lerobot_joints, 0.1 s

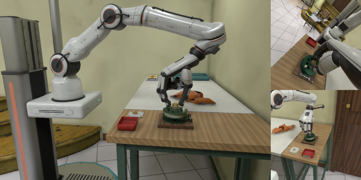R joints 12 48 59 -61 140 115, 607 -162 93, 0 -1 -100, -100 0 0, 29, tips 21 41 177, 34 91 179, 9 91 178, -14 57 93, -31 56 84. Torso joints 443. Base. Camera 563 -911 310, -15 96 -22, 99 15 -2
{"j1.pos": 11.6, "j2.pos": 48.1, "j3.pos": 59.3, "j4.pos": -61.4, "j5.pos": 139.8, "j6.pos": 114.8, "grip.pos": 21, "thumb_x.pos": 21.4, "thumb_y.pos": 41.3, "thumb_z.pos": 176.6, "index_x.pos": 33.6, "index_y.pos": 90.9, "index_z.pos": 178.6, "middle_x.pos": 9.2, "middle_y.pos": 91.5, "middle_z.pos": 178.2, "ring_x.pos": -13.9, "ring_y.pos": 57.3, "ring_z.pos": 93.3, "little_x.pos": -30.6, "little_y.pos": 55.6, "little_z.pos": 84.5, "t1.pos": 443.0, "forward.pos": 0.0, "left.pos": 0.0, "turn_left.pos": 0.0}

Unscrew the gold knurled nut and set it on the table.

{"j1.pos": 11.8, "j2.pos": 48.3, "j3.pos": 59.1, "j4.pos": -60.9, "j5.pos": 140.0, "j6.pos": 114.7, "grip.pos": 21, "thumb_x.pos": 21.4, "thumb_y.pos": 40.8, "thumb_z.pos": 176.6, "index_x.pos": 33.6, "index_y.pos": 91.0, "index_z.pos": 178.6, "middle_x.pos": 9.4, "middle_y.pos": 91.9, "middle_z.pos": 178.4, "ring_x.pos": -14.1, "ring_y.pos": 58.1, "ring_z.pos": 92.6, "little_x.pos": -30.3, "little_y.pos": 55.6, "little_z.pos": 84.5, "t1.pos": 443.0, "forward.pos": 0.0, "left.pos": 0.1, "turn_left.pos": 0.0}
